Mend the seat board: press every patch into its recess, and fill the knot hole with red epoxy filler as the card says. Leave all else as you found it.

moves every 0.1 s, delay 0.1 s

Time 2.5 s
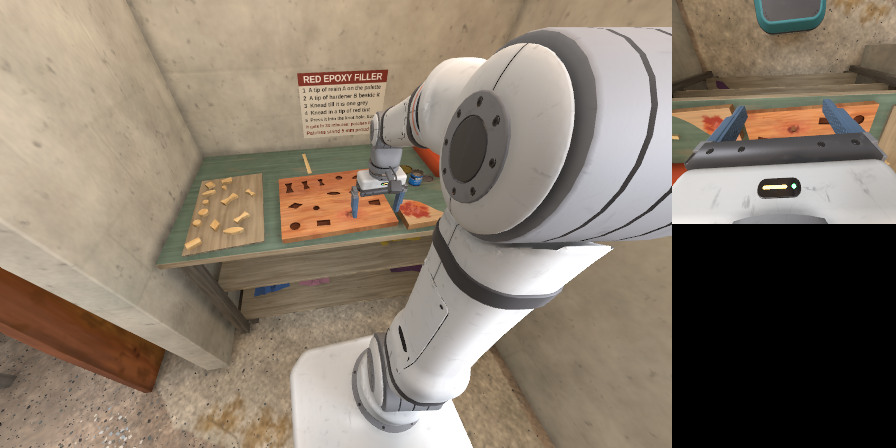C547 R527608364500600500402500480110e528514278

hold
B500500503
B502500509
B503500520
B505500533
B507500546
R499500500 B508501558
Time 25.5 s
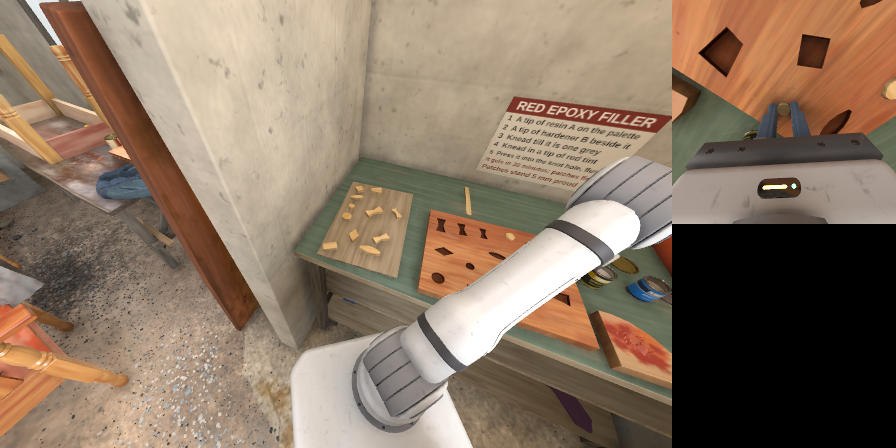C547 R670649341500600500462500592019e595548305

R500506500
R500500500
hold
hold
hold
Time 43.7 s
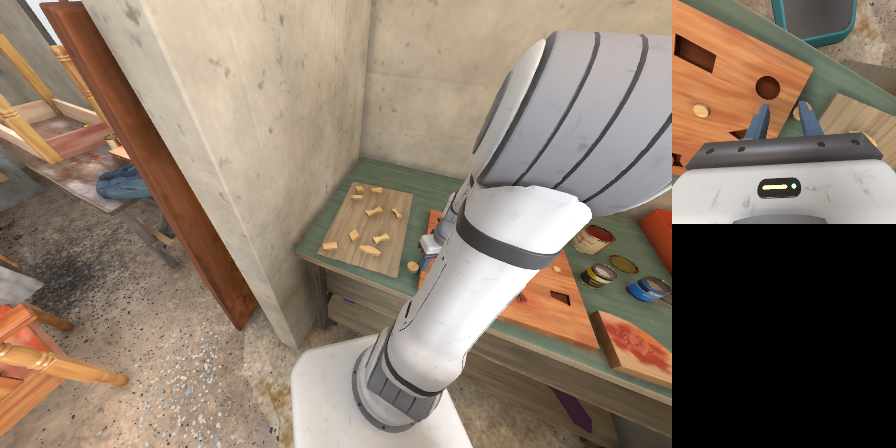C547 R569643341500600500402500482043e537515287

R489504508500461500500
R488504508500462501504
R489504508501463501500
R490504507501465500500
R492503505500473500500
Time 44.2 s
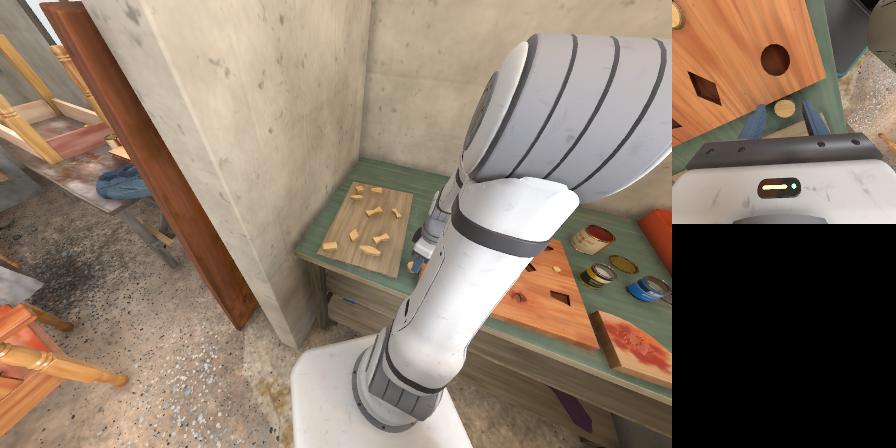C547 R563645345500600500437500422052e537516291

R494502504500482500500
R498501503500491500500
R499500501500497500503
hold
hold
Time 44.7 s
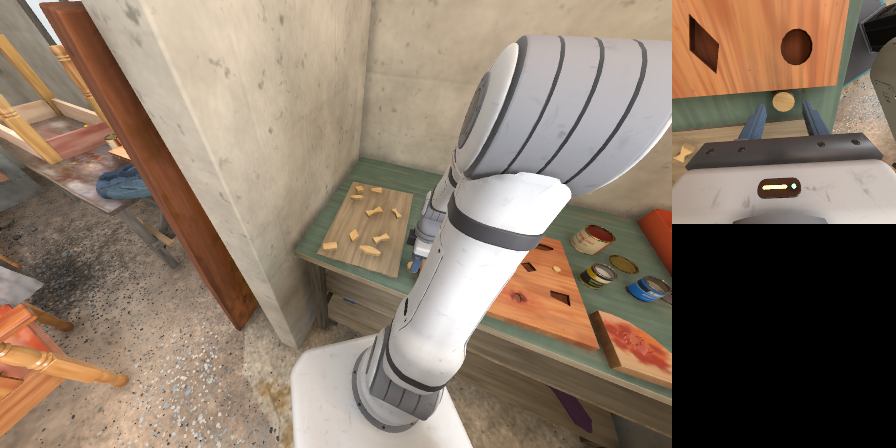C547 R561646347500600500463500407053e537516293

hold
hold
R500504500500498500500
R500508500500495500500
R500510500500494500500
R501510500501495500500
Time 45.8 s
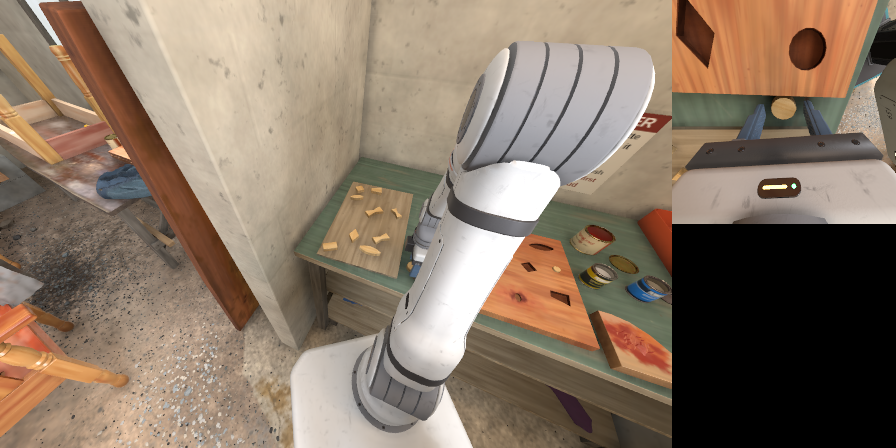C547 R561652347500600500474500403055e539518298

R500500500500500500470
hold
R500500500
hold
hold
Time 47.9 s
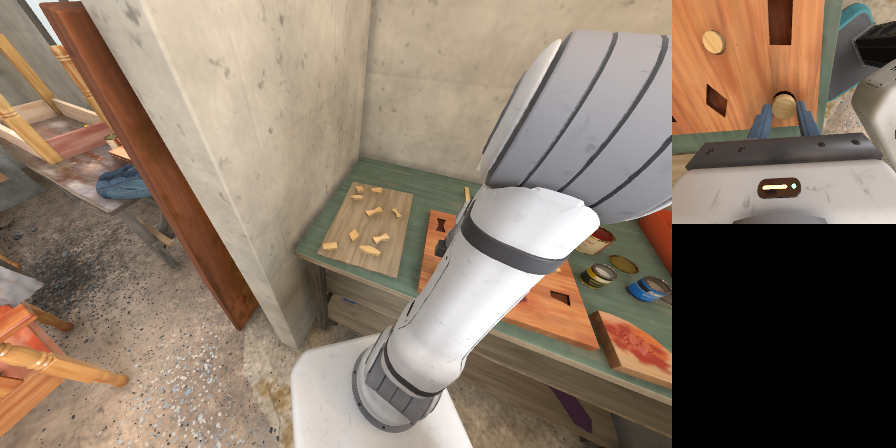C547 R576643335500600500462500407035e539515286

R500501500
R500502499
R499504499
R499505500
R500506501
R501505501
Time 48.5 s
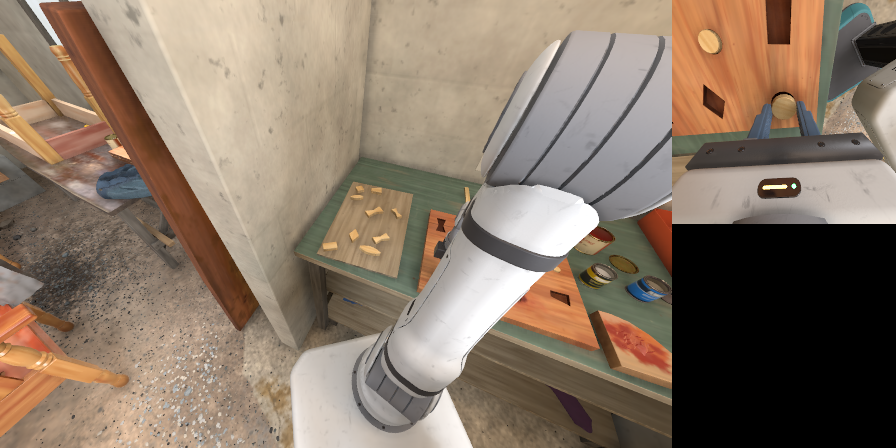C547 R576645335500600500462500407035e540515287

R500504500
R500503500
R500503500
R500504500
R500504500
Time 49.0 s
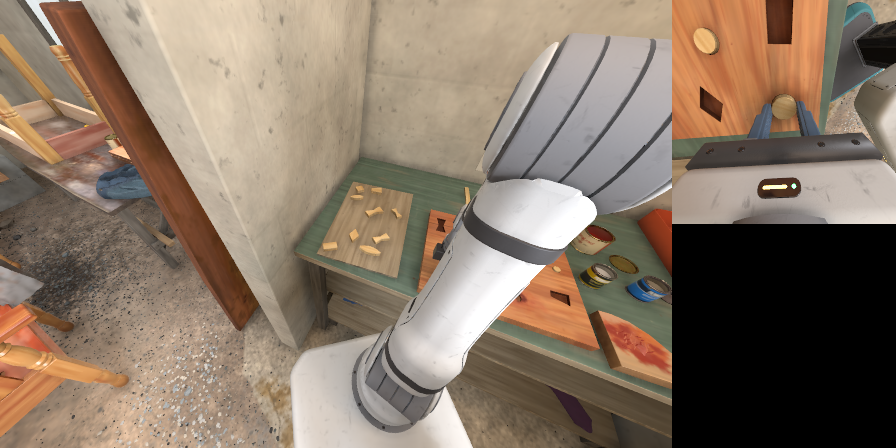C547 R576647335500600500462500407035e541516289

R500504500
R500504500
R500505499
R500500500
hold
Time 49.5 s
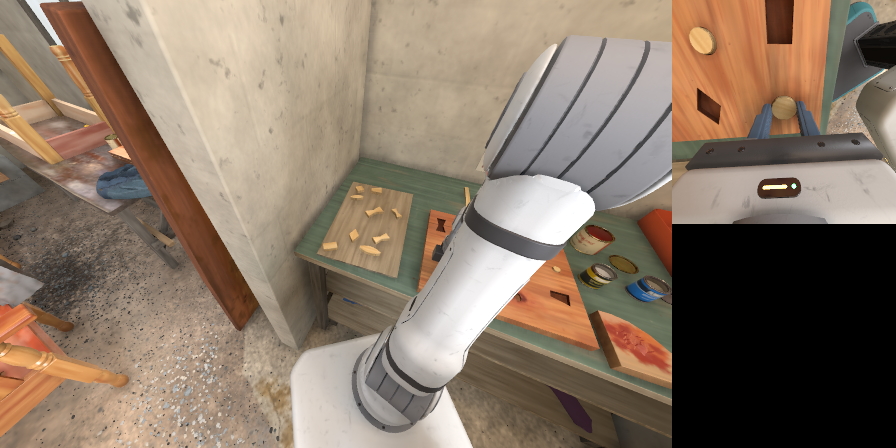C547 R576649335500600500462501407035e542516290

hold
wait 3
R500500500500500500510
R500500500500499500506
hold
hold
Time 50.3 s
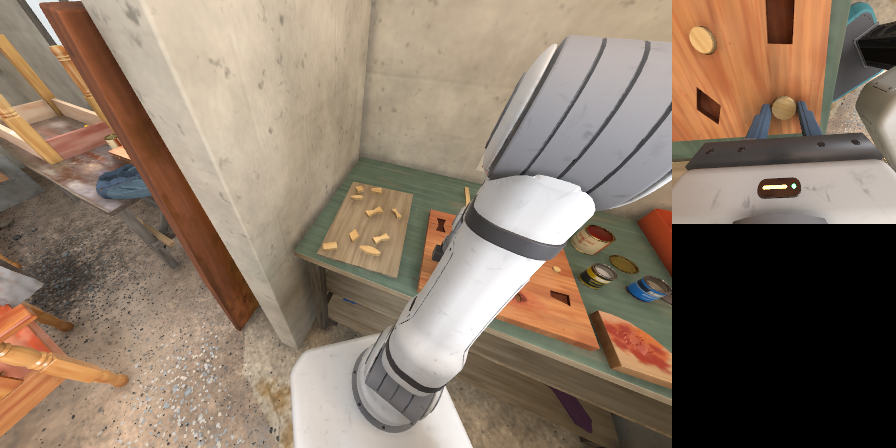C547 R576649335500600500463500407042e542516290

R500497500
R500488500
R496481504500502500503
R486480515500507500500
R475484527500511500506
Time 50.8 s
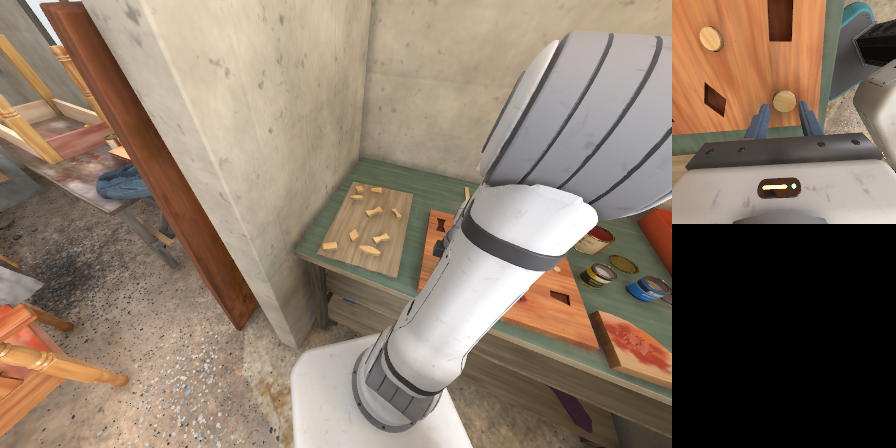C547 R575643337500600500461500408041e539515287

R467492535500514500500
R463498538500516501503
R460501537500517501500
R457501534500518501503
R453500530500518500500
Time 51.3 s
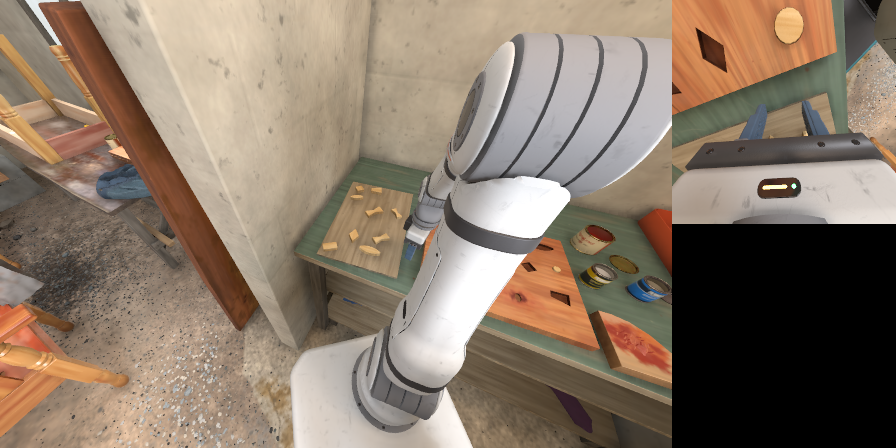C547 R556640355500600500437500422053e535516292

R451501526500518500503
R449501521500519501500
R448501517501519501504
R447501513501519501500
R445501509500520501504
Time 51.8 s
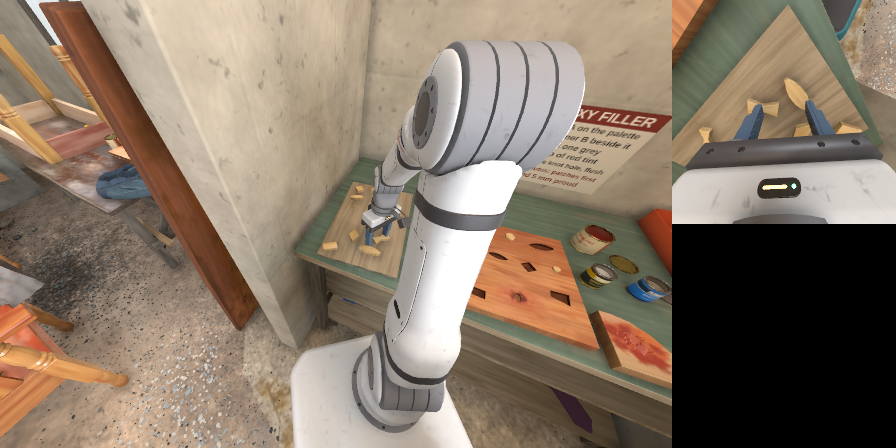C547 R530640367501600500415501448060e529517299

R445501504500522501500
R446502501500521500500
R449504497500517500500
R455507495500512501500
R467508495500507501500
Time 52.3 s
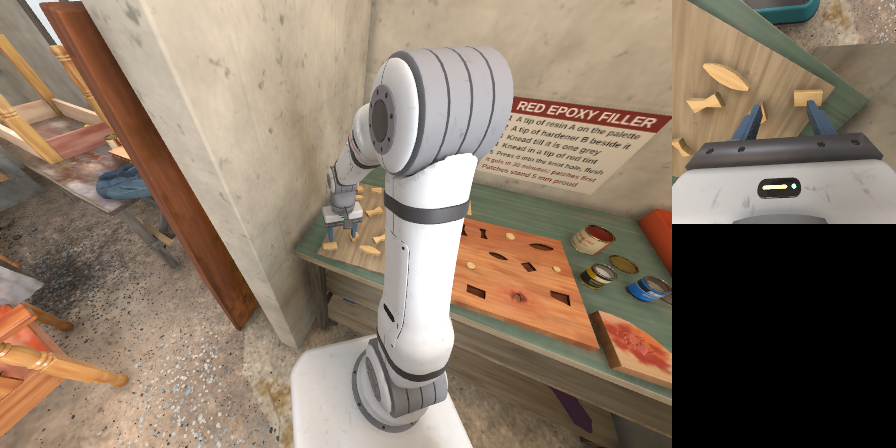C547 R502642368501600500402501480064e520519303

R479506496
hold
R498501499
hold
hold
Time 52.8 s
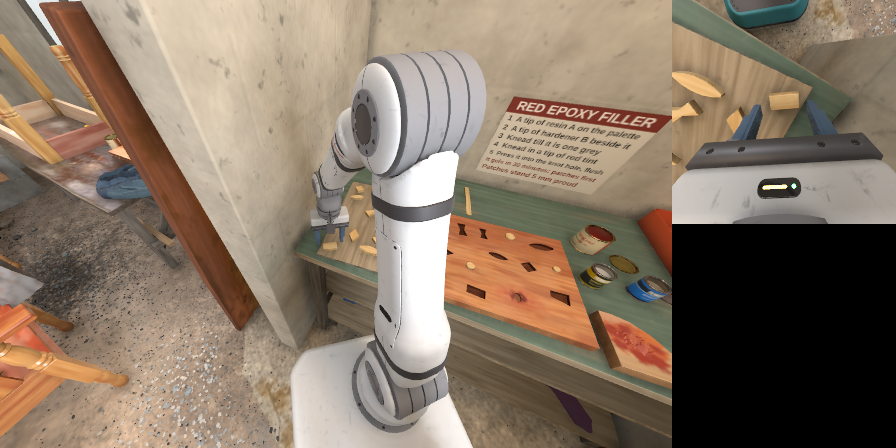C547 R494644367500600500401500484064e516520305

R500504500
R500508500
R499511500
R499511500
R500510500
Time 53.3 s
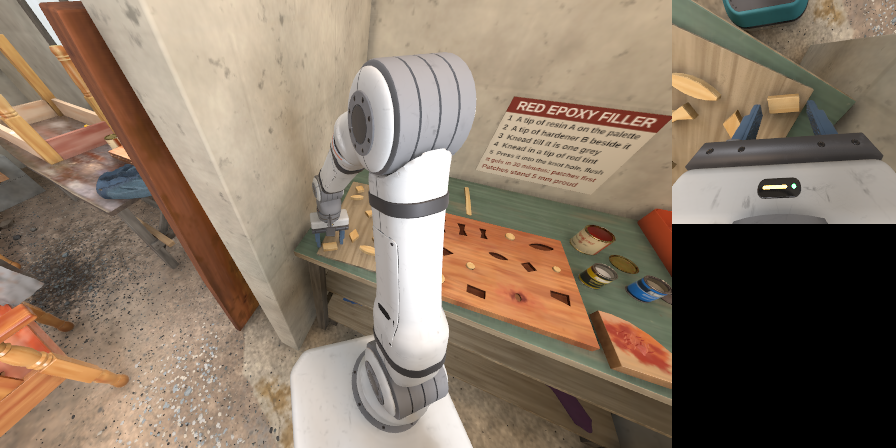C547 R494647367500600500401500484064e515521307

R500508500500500500473
R500504500
hold
hold
hold
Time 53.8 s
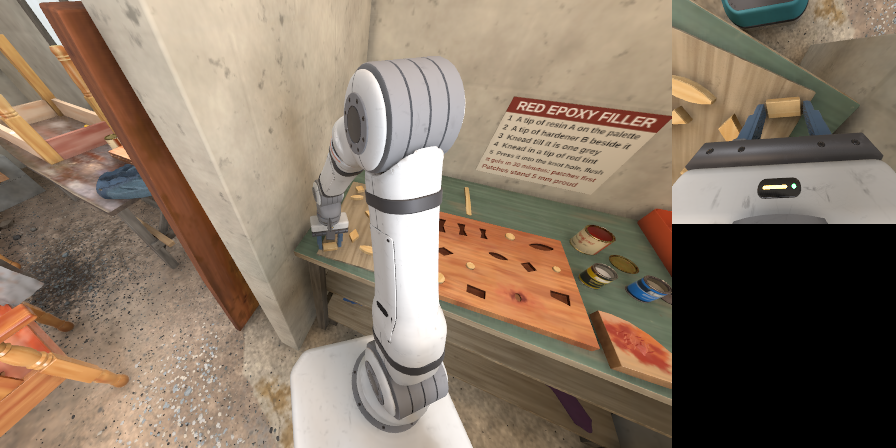C547 R494650367500600500401500484049e514522309

hold
R500499500
R500491500
R502482500
R513474500500502500500
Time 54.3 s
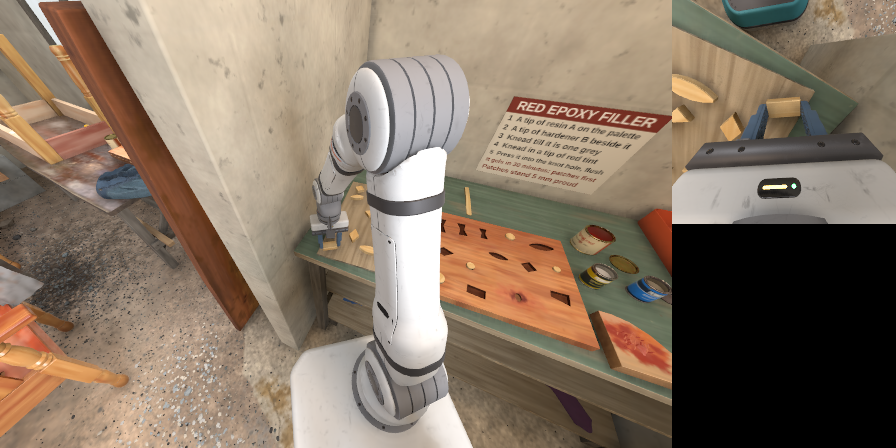C547 R494648367500600500401500484047e515521308

R527472500500504500500
R545481500500507500500
R559494499500509500500
R565501497500510500500
R566501495500510499500
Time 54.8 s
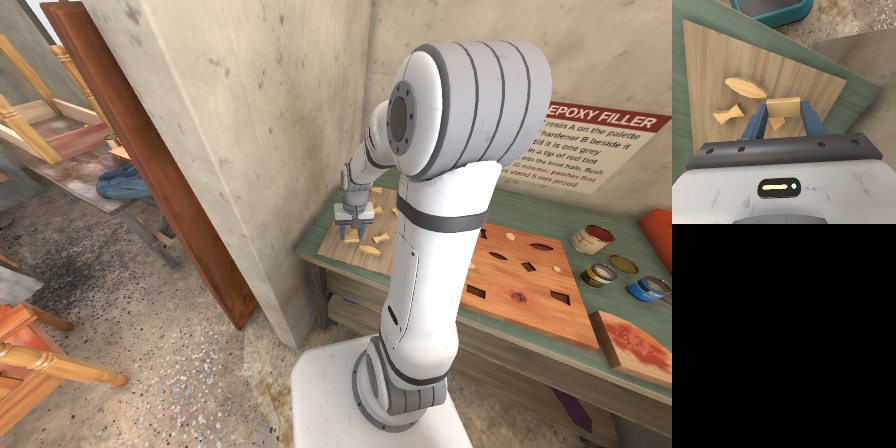C547 R515639367499600500400499495047e523517299

R565500490500511499500
R565501487500511499500
R564501482500511499500
R563501479500511499500
R561500475500511499500
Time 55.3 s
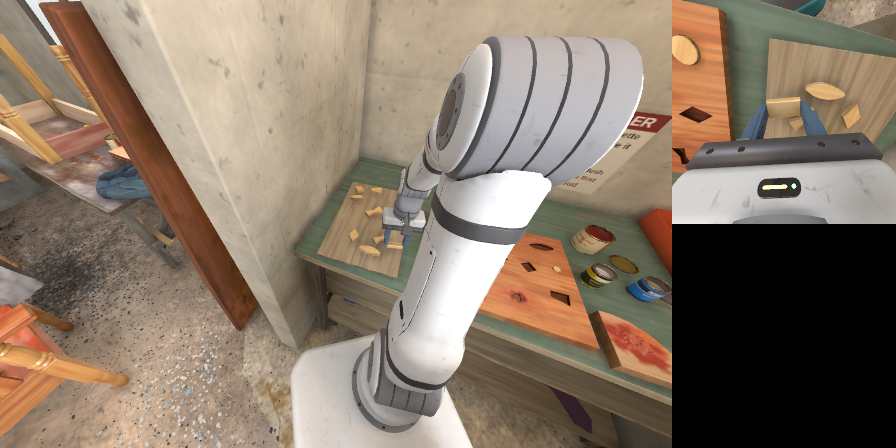C547 R549639359499600501401499515047e533516295

R560501471499511499500
R557501467499511499500
R555501464499511499500
R553501460499511499500
R551501459500511499500
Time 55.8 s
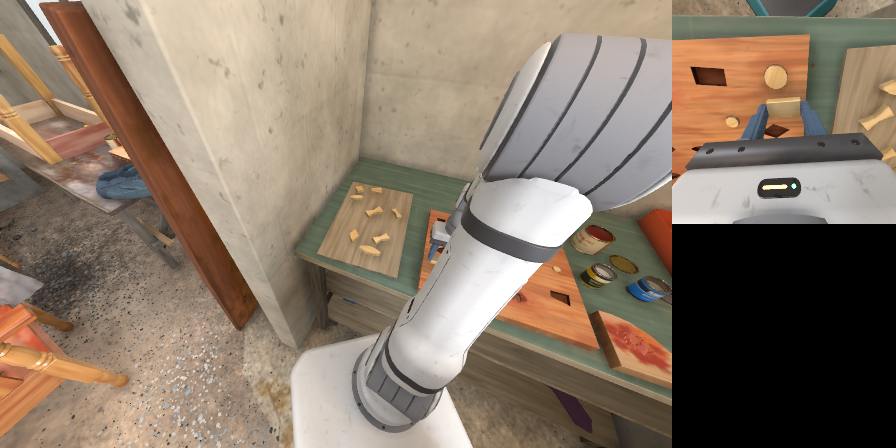C547 R580639342499600500406499535047e540516289

R545504461500510499500
R537507466499508499500
R526509476
R515510485499502499500
R507507493
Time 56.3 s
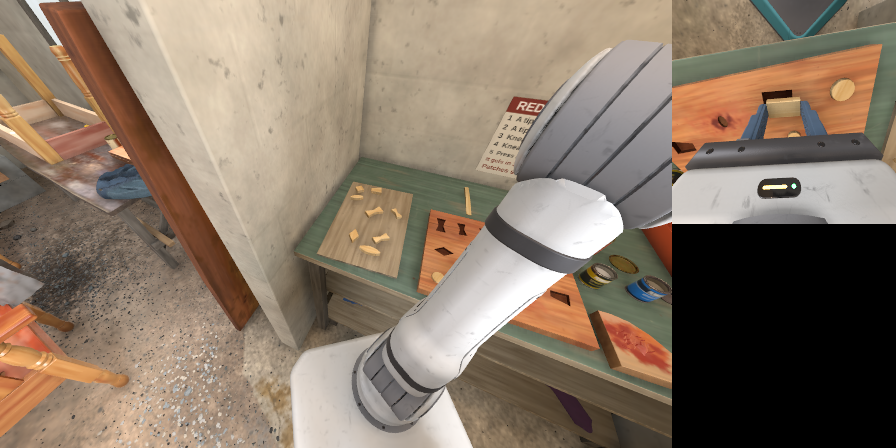C547 R599642325499600500412499547047e547516286

hold
hold
hold
R500501500
R499503499
R499505499
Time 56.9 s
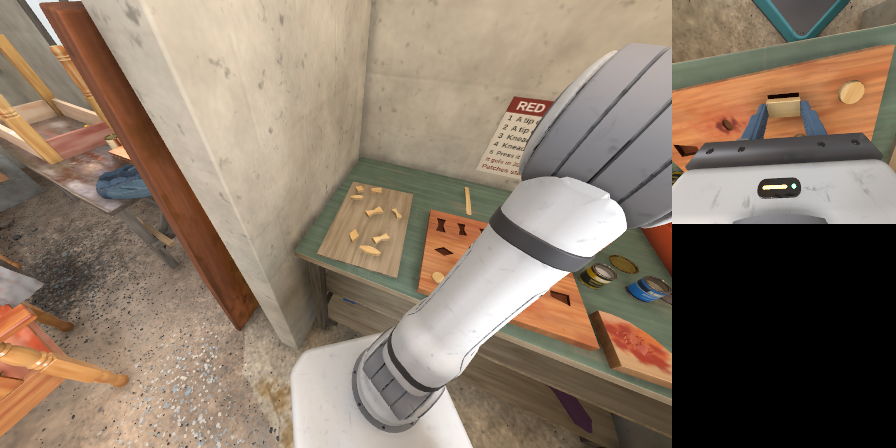C547 R600644324500600500412500547047e549517287

R500506500
R500505500
R500504500
R500503500
R500503500
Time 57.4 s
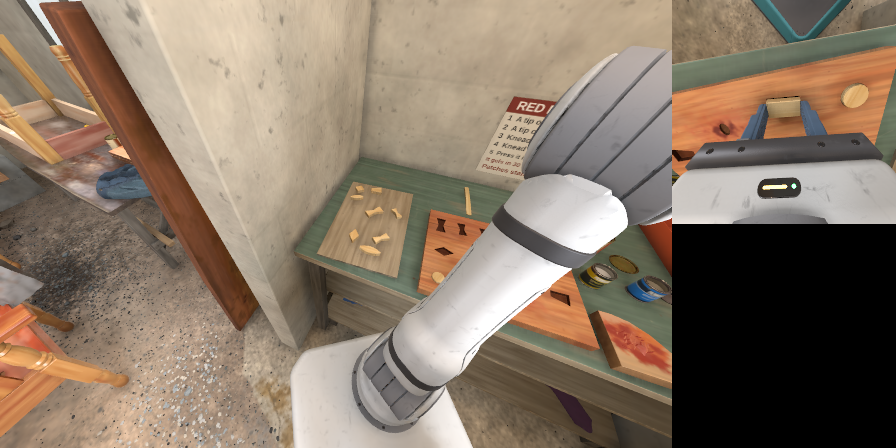C547 R600646324500600500412500547047e551517288

R500503500
R500504500
R500505500
R500505500
R500504500
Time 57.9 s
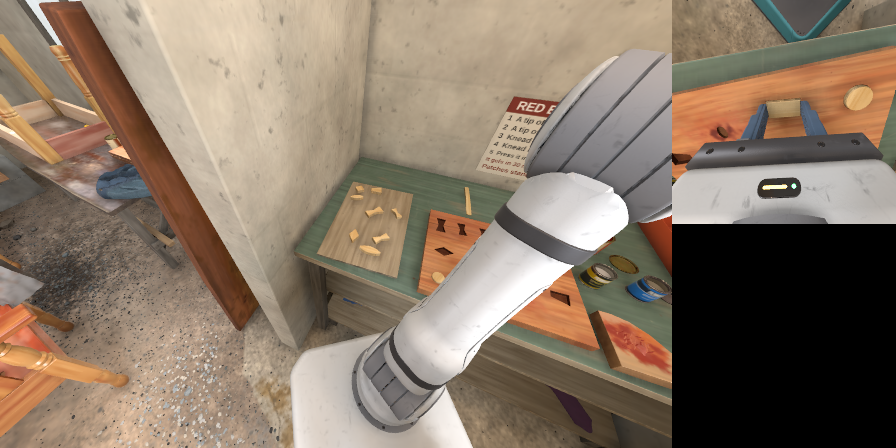C547 R600649324500600500412500547047e552518289

R500500500
hold
hold
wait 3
R500500500500500500510
R500500500500499500506
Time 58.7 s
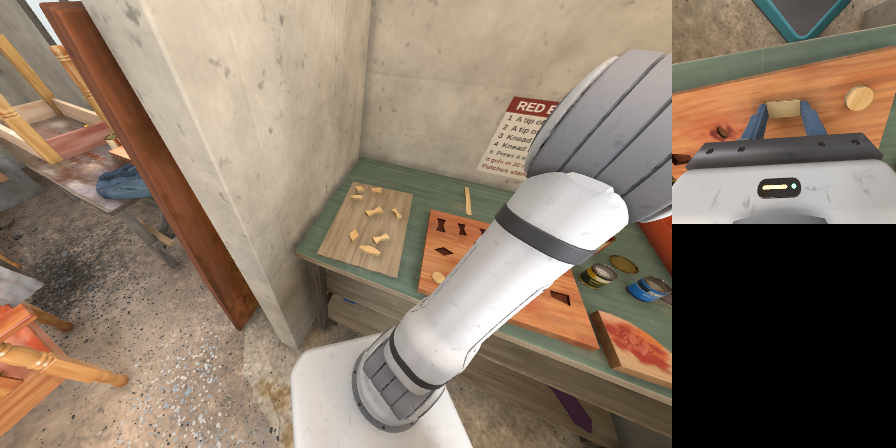C547 R600648324500600500412500547047e552518289

hold
R500500500500500500500
R500498500
R500490500
R498482504
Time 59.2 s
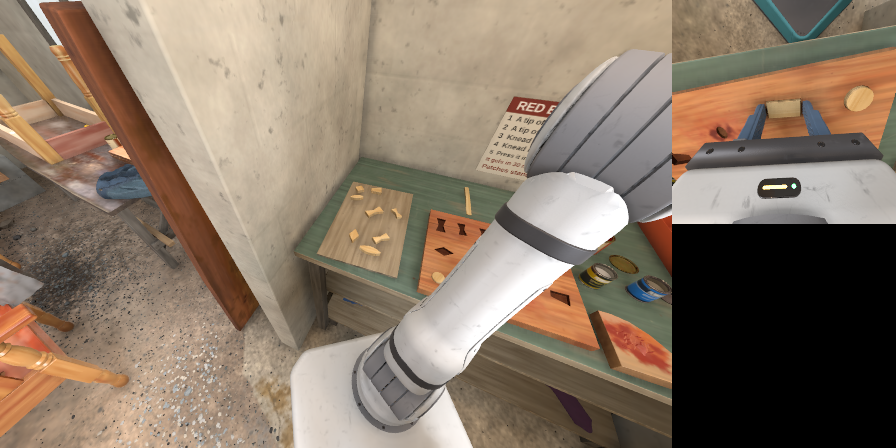C547 R600648324500600500412500547053e552518289

R492480517500499500500
R485483532500497500503
R478491546500496500500
R474497553500495500500
R472500557500495500500
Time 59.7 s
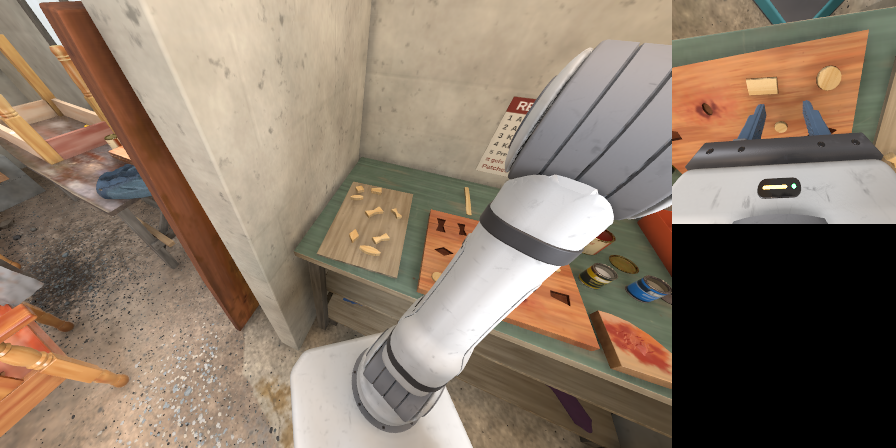C547 R594640336500600500410500544054e546517290

R472501558500495501500
R472501558501495501500
R472501558501495501500
R471501557501495500500
R472501558501495500503
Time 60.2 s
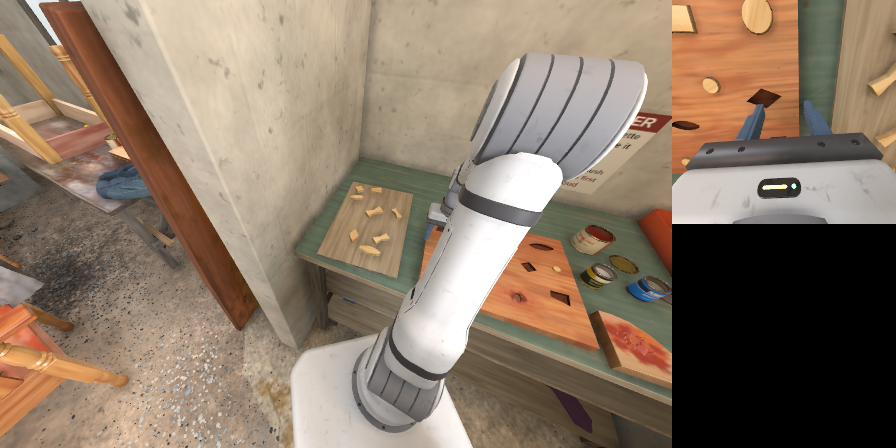C547 R579640367500600499406500535056e546521305

R472501558501495501500
R473501558501495501504
R472501558500495500500
R472501558500495500500
R472501558501495500500
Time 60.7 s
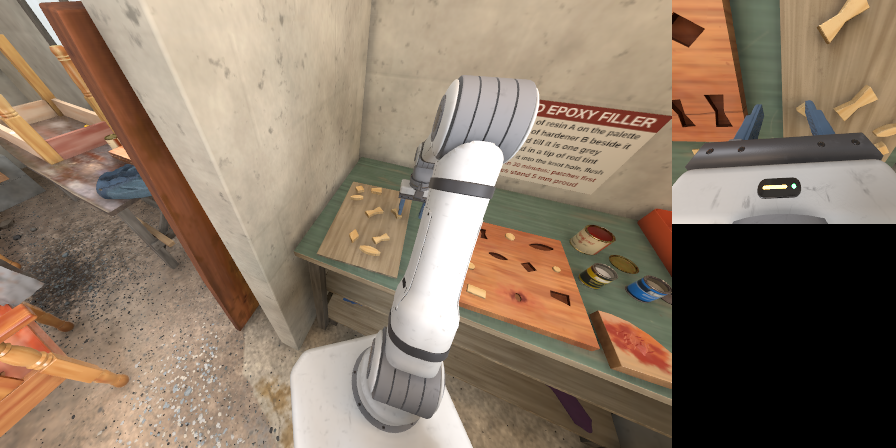C547 R565640397500600499404500526060e543530324

R473501557501495501500
R473500557501495501500
R473502556501495500500
R476504550
R480507542500498500500
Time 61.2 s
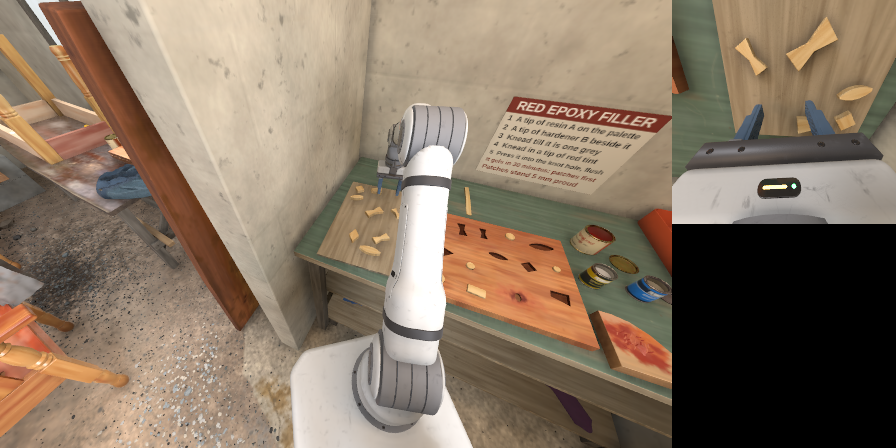C547 R550640428500600500402500518060e538545344

R486507530
R491507518
R496503508
hold
hold
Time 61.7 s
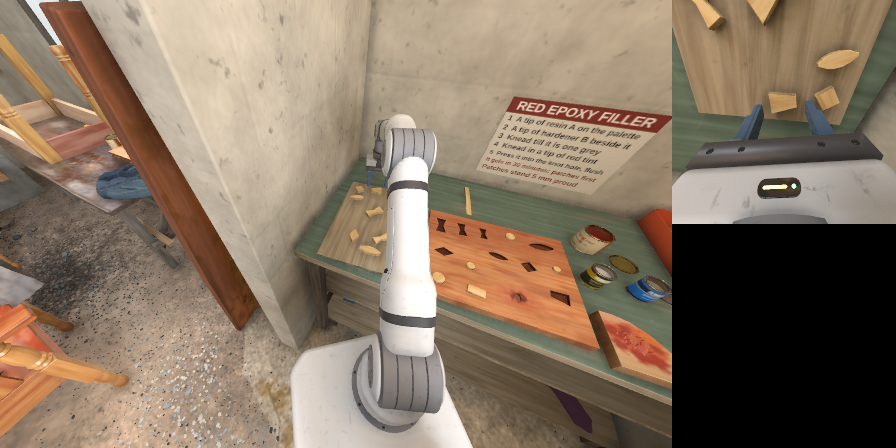C547 R544644442500600499401500516060e535558354

hold
hold
R501504500
R501508500
R501510500
R500510499
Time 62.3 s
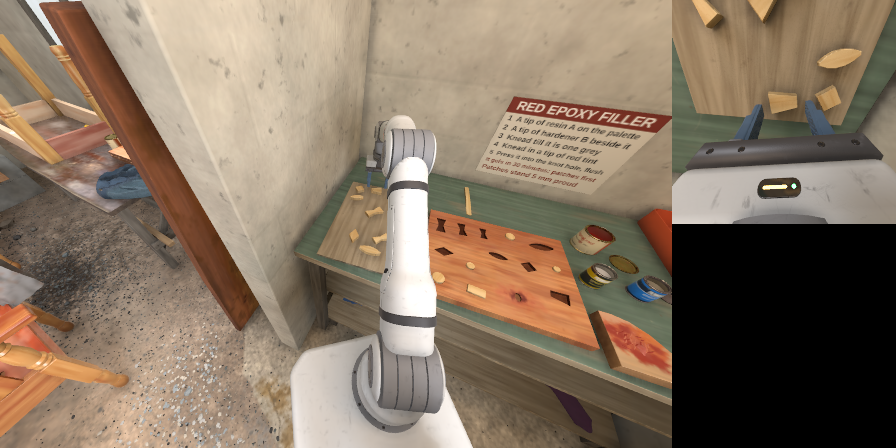C547 R544645442500600500401500516060e535558354

R500510499
R501509500501499500473
hold
R500500499500500500500
hold
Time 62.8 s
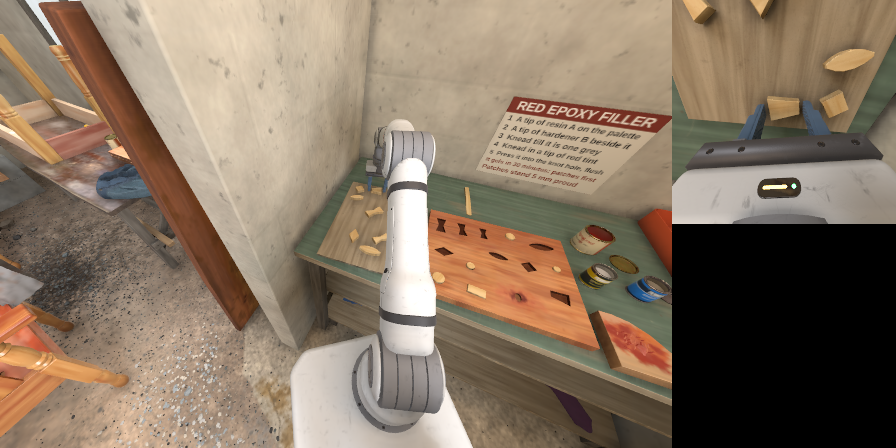C547 R544650442500600500401500515049e535559355

R500500500
hold
R500498500
R500490500
R502480498
R510474489500501500500
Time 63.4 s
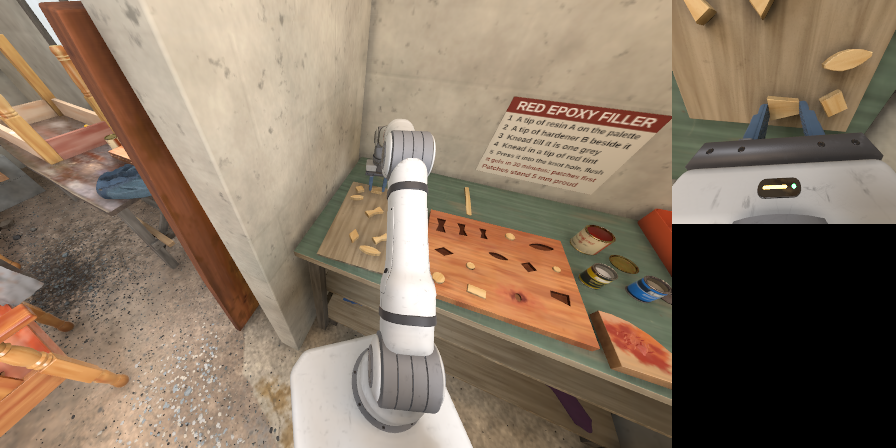C547 R544648442500600500401500515043e535559355

R521474477500502500500
R534482464500503501500
R543493455500504501500
R547500451499505500500
R547500450499505499500
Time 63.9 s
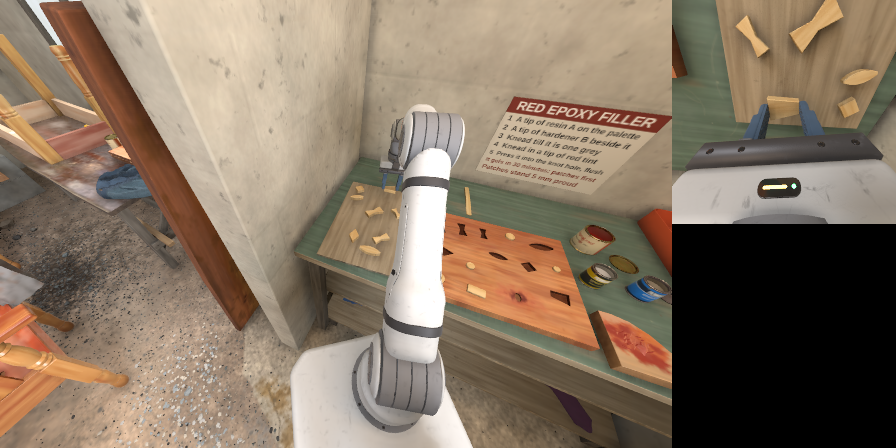C547 R557639428499600501402499519043e541545343

R547500450499504499500
R547499450500504500500
R547500451500504500500
R546500451499505500500
R546500451499505500500
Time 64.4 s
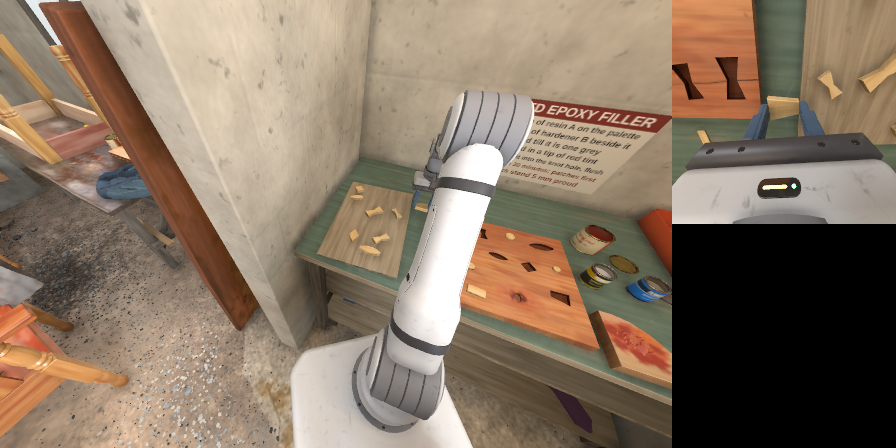C547 R582639401499600501404499527043e551534327

R547500451500504499500
R547500450500504499500
R547500451499504500500
R547500451499505500500
R547500451499505499500
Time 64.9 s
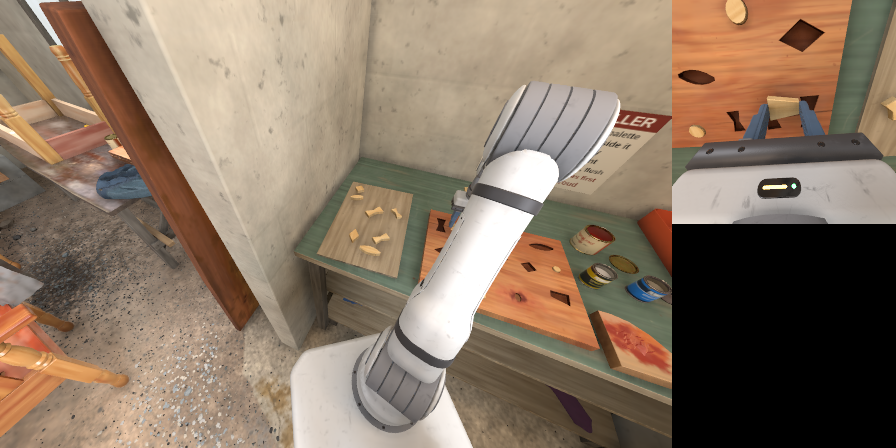C547 R606639375499600501406499535043e560529314

R547500451500504499500
R547500451500504500500
R547500451499505500500
R547500451499505499500
R547501451499504499500
